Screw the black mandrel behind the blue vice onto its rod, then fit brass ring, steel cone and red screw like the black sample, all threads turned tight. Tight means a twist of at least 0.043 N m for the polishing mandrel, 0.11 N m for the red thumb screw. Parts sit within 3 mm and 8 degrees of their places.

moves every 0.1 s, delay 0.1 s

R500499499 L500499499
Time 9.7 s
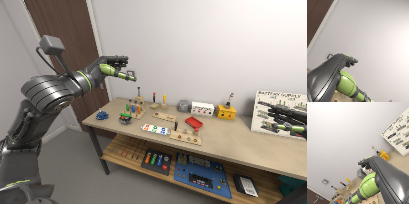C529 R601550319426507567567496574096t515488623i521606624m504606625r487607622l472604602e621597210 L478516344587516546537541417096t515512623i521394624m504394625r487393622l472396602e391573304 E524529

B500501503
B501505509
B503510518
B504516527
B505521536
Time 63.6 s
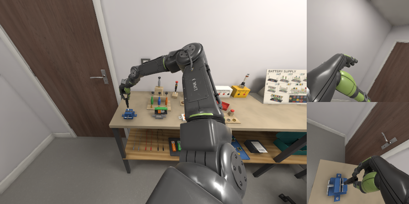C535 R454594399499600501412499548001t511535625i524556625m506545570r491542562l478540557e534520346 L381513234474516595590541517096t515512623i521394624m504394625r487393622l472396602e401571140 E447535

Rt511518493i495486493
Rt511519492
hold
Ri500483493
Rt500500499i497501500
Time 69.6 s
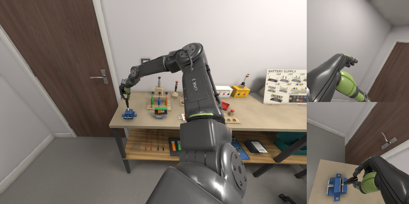C535 R454594399499600501412499548002t512535625i521558625m506545570r491542562l478540557e534520346 L381513233474516595590541517096t515512623i521394624m504394625r487393622l472396602e401571140 E447535

Rt509519492i498483493
hold
Rt503500499i497501500
Rt501497500i499503500
Rt501496500i500505500
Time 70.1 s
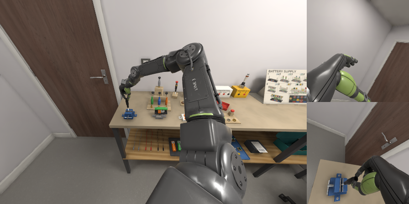C535 R454594398499600501412499548006t516532624i515561625m506545570r491542562l478540557e534520346 L381513233474516595590541517096t515512623i521394624m504394625r487393622l472396602e401571140 E447535

R501499499t498498500i502503500
Rt493500500i507501500
Rt488503500i511497500
Rt488506500i511494500
Rt494507499i505493499
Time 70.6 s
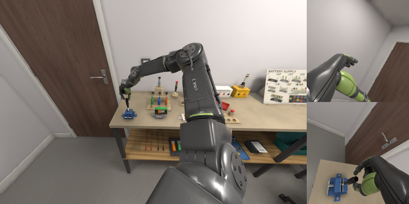C535 R454594398499600501412499548005t505533625i527561625m506545570r491542562l478540557e534520346 L381513233474516595590541517096t515512623i521394624m504394625r487393622l472396602e401571140 E447535

Rt504511499i498490498
Rt511515497i493485495
Rt513516496i493485494
Rt514510498i495489496
Rt515511497
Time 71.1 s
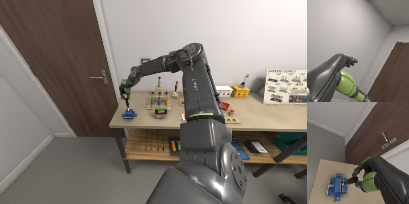C535 R454594398499600501412499548000t506538624i524556625m506545570r491542562l478540557e534520346 L381513233474516595590541517096t515512623i521394624m504394625r487393622l472396602e401571140 E447535

Rt514512496i496488495
Rt513515494i496486493
Ri496485493
Rt510518493
Rt510519493i498483493
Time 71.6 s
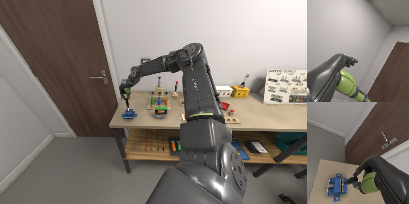C535 R454594399499600501412499548003t513534625i519559625m506545570r491542562l478540557e534520346 L381513233474516595590541517096t515512623i521394624m504394625r487393622l472396602e401571140 E447535

Rt509520492
hold
Rt502499499i499502499
Rt501496499i499505499
Rt499496500i500504500
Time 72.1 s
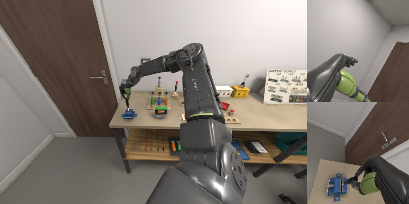C535 R454594398499600501412499548006t517532624i516562625m506545570r491542562l478540557e534520346 L381513233474516595590541517096t515512623i521394624m504394625r487393622l472396602e401571140 E447535

R500499499t494498500i504502500
Rt489501500i509499500
Rt488505500i512495500
Rt492507500i508494500
Rt500509499i501491499
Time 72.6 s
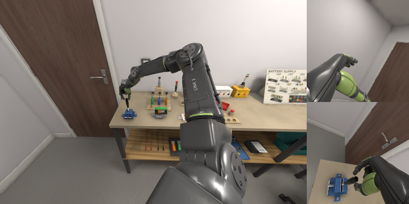C535 R454594398499600501412499548004t504534624i528560625m506545570r491542562l478540557e534520346 L381513233474516595590541517096t515512623i521394624m504394625r487393622l472396602e401571140 E447535

Rt509514498i495487496
Rt513516496i493484494
Rt515511498i495489496
Rt514511497
Rt514512496i495488494
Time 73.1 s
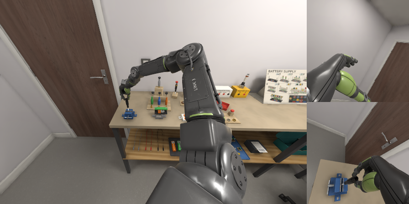C535 R454594399499600501412499548000t509537625i525556625m506545570r491542562l478540557e534520347 L381513234474516595590541517096t515512623i521394624m504394625r487393622l472396602e401571140 E447535

Rt513514495
Rt512516494i495486493
Rt511518493
Rt510519492i497484493
Rt508520492
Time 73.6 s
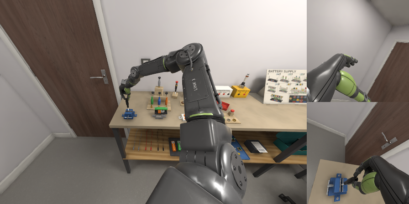C535 R454594399499600501412499548003t515534625i519559625m506545570r491542562l478540557e534520346 L381513233474516595590541517096t515512623i521394624m504394625r487393622l472396602e401571140 E447535

hold
Rt500500499i497502500
Rt500497499i497505500
Rt500496500i498505500
Rt497498500i502503500
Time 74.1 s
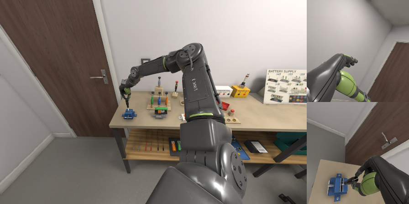C535 R454594398499600501412499548008t516531624i515563625m506545570r491542562l478540557e534520346 L381513233474516595590541517096t515512623i521394624m504394625r487393622l472396602e401571140 E447535

Rt492500500i508500500
Rt488504500i512496500
Rt489506500i511494500
Rt496508500i504493499
Rt506512498i497489497
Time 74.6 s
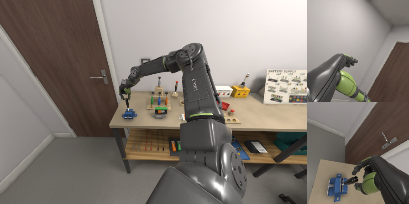C535 R454594398499600501412499548001t503536624i529558625m506545570r491542562l478540557e534520346 L381513233474516595590541517096t515512623i521394624m504394625r487393622l472396602e401571140 E447535

Rt512516497i493484495
Rt515511498i494488496
hold
Rt514511497i495489495
Rt513514495i495487494
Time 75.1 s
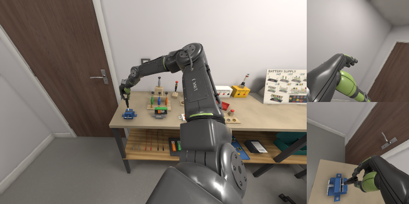C535 R454594399499600501412499548000t509536625i524556625m506545570r491542562l478540557e534520346 L381513234474516595590541517096t515512623i521394624m504394625r487393622l472396602e401571140 E447535

Rt513516494i496487493
Rt512517493i496485493
Rt510518493
Rt510519492
Rt508520492
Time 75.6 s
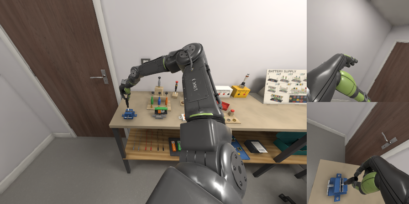C535 R454594399499600501412499548003t515534625i518559625m506545570r491542562l478540557e534520346 L381513233474516595590541517096t515512623i521394624m504394625r487393622l472396602e401571140 E447535

Rt502501499i498501499
Rt501498499i498503499
Rt501496500i498505500
Rt499497500i500503500
Rt494499500i505501500
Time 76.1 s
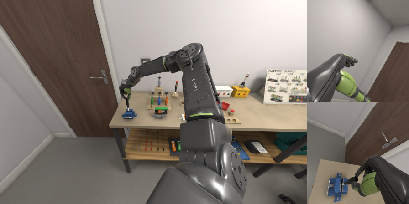C535 R454594398499600501412499548009t517530624i516564625m506545570r491542562l478540557e534520346 L381513233474516595590541517096t515512623i521394624m504394625r487393622l472396602e401571140 E447535

Rt489503500i510498500
Rt488506500i512495500
Rt492507500i507494500
Rt502510499i500490498
Rt510514497i494486495
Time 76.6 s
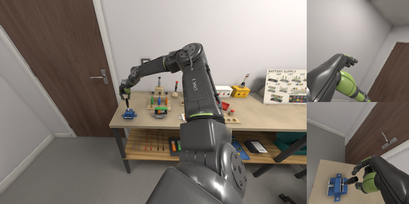C535 R454594398499600501412499548000t504537624i528557624m506545570r491542562l478540557e534520346 L381513233474516595590541517096t515512623i521394624m504394625r487393622l472396602e401571140 E447535

Rt513516496i493484494
Rt515510498i495489496
Ri495489496
Rt514512496i495488494
Rt513514495
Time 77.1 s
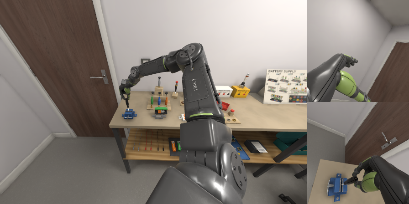C535 R454594399499600501412499548000t509536625i524557625m506545570r491542562l478540557e534520346 L381513233474516595590541517096t515512623i521394624m504394625r487393622l472396602e401571140 E447535

Rt512516493i496486493
Rt512518493
Rt511519493i497484493
hold
hold
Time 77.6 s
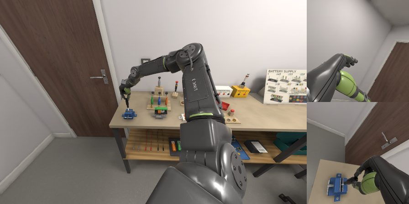C535 R454594399499600501412499548003t516534625i516559625m506545570r491542562l478540557e534520346 L381513233474516595590541517096t515512623i521394624m504394625r487393622l472396602e401571140 E447535

Rt501499499i499502500
Rt500496499i499505500
Rt499496499i500505500
Rt496498500i504503500
Rt491501500i509499500
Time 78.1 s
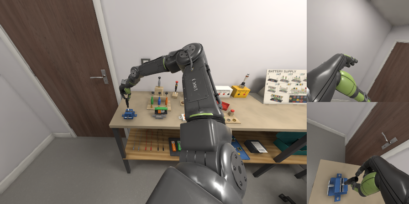C535 R454594398499600501412499548010t516530624i517564625m506545570r491542562l478540557e534520346 L381513233474516595590541517096t515512623i521394624m504394625r487393622l472396602e401571140 E447535

Rt487505500i511495500
Rt489506500i509494500
Rt498509500i503492499
Rt507513498i496488496
Rt513516496i493484494
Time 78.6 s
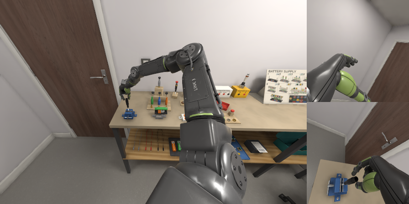C535 R454594399500600501412499548000t505538624i527555624m506545570r491542562l478540557e534520346 L381513233474516595590541517096t515512623i521394624m504394625r487393622l472396602e401571140 E447535

Rt515511498i494489496
Rt515510498
Rt514511497i495488495
Rt513514495
Rt512516494i496486494
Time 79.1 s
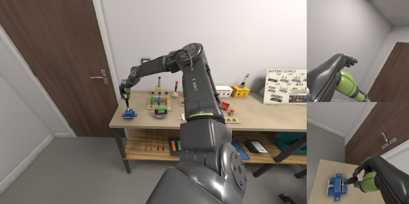C535 R454594399499600501412499548001t510535625i523557625m506545570r491542562l478540557e534520346 L381513234474516595590541517096t515512623i521394624m504394625r487393622l472396602e401571140 E447535

Rt512517493i497485493
Rt511519493
Rt510520492i499483493
hold
Rt504500499i497501499
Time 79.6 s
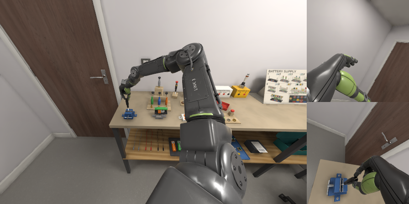C535 R454594399499600501412499548003t514534625i518559625m506545570r491542562l478540557e534520346 L381513233474516595590541517096t515512623i521394624m504394625r487393622l472396602e401571140 E447535

Rt503497499i498504499
Rt502496499i498505499
R501499499t498498500i501503500
Rt493500500i506501500
Rt489503500i511497500
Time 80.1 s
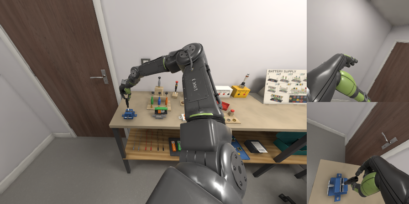C535 R454595398499600501412499548010t514530624i518564624m506545570r491542562l478540557e534520346 L381513233474516595590541517096t515512623i521394624m504394625r487393622l472396602e401571140 E447535

Rt489506500i511494500
Rt494507500i506493500
Rt503511499i498490498
Rt511515497i493485495
Rt513516496i493484494
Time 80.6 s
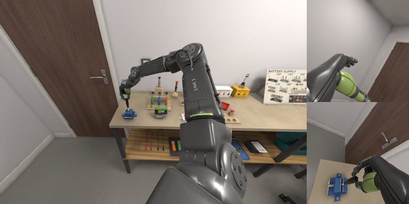C535 R454595398499600501412499548000t505538624i526555624m506545570r491542562l478540557e534520346 L381513233474516595590541517096t515512623i521394624m504394625r487393622l472396602e401571140 E447535

Rt514511498i495489496
Rt515511497
Rt514513496i496488494
Rt513515494
Rt511517493i496485493
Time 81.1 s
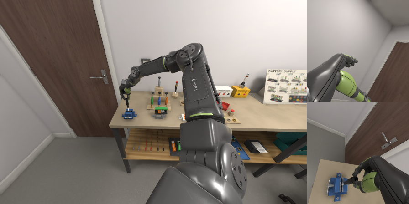C535 R454594399499600501412499548001t512535625i523558625m506545570r491542562l478540557e534520346 L381513234474516595590541517096t515512623i521394624m504394625r487393622l472396602e401571140 E447535

Rt510518493
Rt509519493i497483493
Rt508520492
hold
Rt500499499i498502499
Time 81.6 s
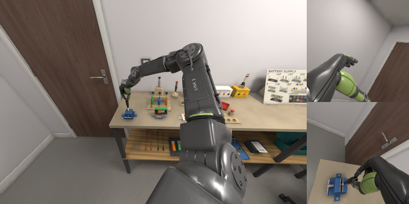C535 R454595399499600501412499548003t518534625i517560625m506545570r491542562l478540557e534520346 L381513233474516595590541517096t515512623i521394624m504394625r487393622l472396602e401571140 E447535

Rt499495499i498505499
Rt498496500i499505500
Rt494498500i504502500
Rt490502500i510498500
Rt488505500i512495500
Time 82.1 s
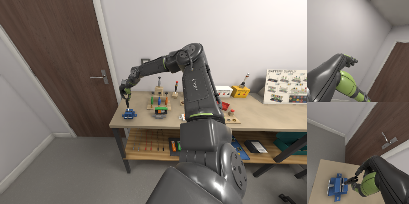C535 R454595398499600501412499548009t511531624i521564625m506545570r491542562l478540557e534520346 L381513233474516595590541517096t515512623i521394624m504394625r487393622l472396602e401571140 E447535

Rt492507500i508494500
Rt500509500i501492499
Rt509513498i495487496
Rt513516496i493484494
R500499499t514511498i494488496
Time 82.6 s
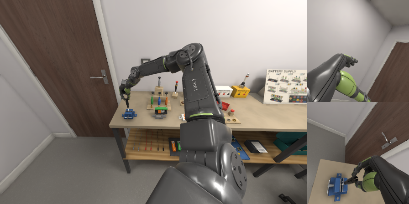C535 R454595399500600501412499548000t506539624i526555624m506545570r491542562l478540557e534520346 L381513233474516595590541517096t515512623i521394624m504394625r487393622l472396602e401571140 E447535

Rt514510497
Rt514512496i495488494
Rt513514495
Rt512516494
Rt511518493i497485493
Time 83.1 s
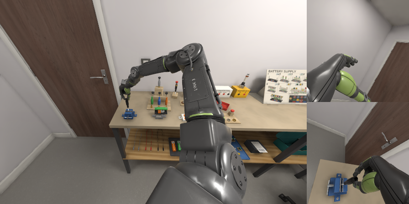C535 R454595399499600501412499548002t512535625i522558625m506545570r491542562l478540557e534520346 L381513233474516595590541517096t515512623i521394624m504394625r487393622l472396602e401571140 E447535

Rt510519492i497484493
hold
hold
Rt502500500i498501500
Rt502497500i498504500
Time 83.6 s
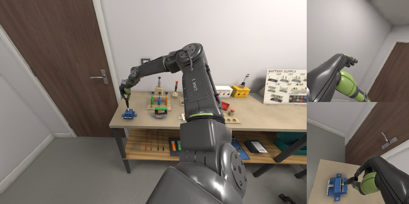C535 R454595399499600501412499548004t516533625i517560625m506545570r491542562l478540557e534520346 L381513233474516595590541517096t515512623i521394624m504394625r487393622l472396602e401571140 E447535

Rt501496500i498505500
Rt498498499i502503499
Rt491500500i507500500
Rt488504500i511497500
Rt489506500i511494500
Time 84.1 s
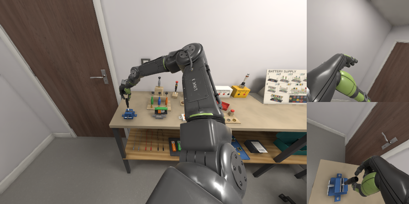C535 R454595398499600501412499548008t509531625i523563625m506545570r491542562l478540557e534520346 L381513233474516595590541517096t515512623i521394624m504394625r487393622l472396602e401571140 E447535

Rt496508499i504493499
Rt505512498i497489497
Rt512515497i493484495
Rt515511498i494488496
hold
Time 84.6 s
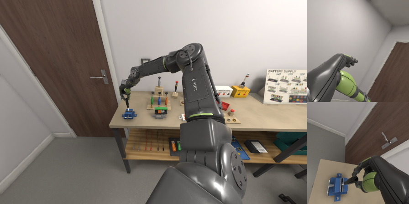C535 R454595399499600501412499548000t506538624i526555624m506545570r491542562l478540557e534520346 L381513233474516595590541517096t515512623i521394624m504394625r487393622l472396602e401571140 E447535

Rt514512497
Rt513514495i496488494
Rt513516494i496487493
Rt512517493i496485493
Rt511518493
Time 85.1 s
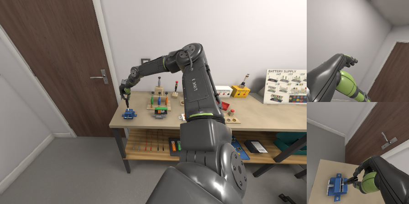C535 R454595399499600501412499548002t512535625i521558625m506545570r491542562l478540557e534520346 L381513233474516595590541517096t515512623i521394624m504394625r487393622l472396602e401571140 E447535

Rt509519492i498483493
Rt508520492
Rt502501499i498501500
Rt500498499i500503500
Rt500496500i499505500
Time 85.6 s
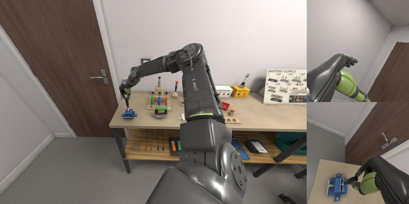C535 R454595398499600501412499548006t517532624i516561625m506545570r491542562l478540557e534520346 L381513233474516595590541517096t515512623i521394624m504394625r487393622l472396602e401571140 E447535

Rt499497500i501503500
Rt494499500i506501500
Rt489503500i510498500
Rt487506500i511495500
Rt493507500i507494500
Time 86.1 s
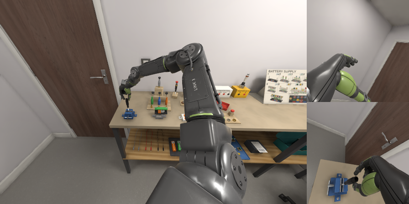C535 R454595398499600501412499548006t506533624i525562625m506545570r491542562l478540557e534520346 L381513233474516595590541517096t515512623i521394624m504394625r487393622l472396602e401571140 E447535

Rt502510499i500491498
Rt510514497i494486495
Rt513516496i493484494
Rt515510498i495489496
Rt515511497
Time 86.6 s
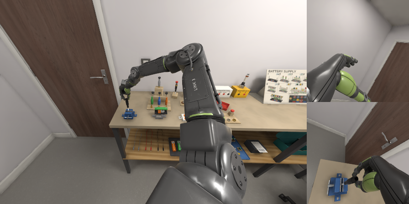C535 R454595399499600501412499548000t506538624i525555625m506545570r491542562l478540557e534520346 L381513233474516595590541517096t515512623i521394624m504394625r487393622l472396602e401571140 E447535

Rt514512496i496488494
Rt513515495i496487494
Rt512516494i496486493
Rt512517493i496485493
Rt511518493i497484493
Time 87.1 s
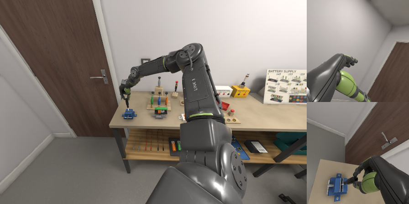C535 R454595399499600501412499548002t512535625i521558625m506545570r491542562l478540557e534520346 L381513233474516595590541517096t515512623i521394624m504394625r487393622l472396602e401571140 E447535

Rt510519492i498483493
hold
Rt502500499i497502500
Rt501497500i498505500
Rt500496500i499505500
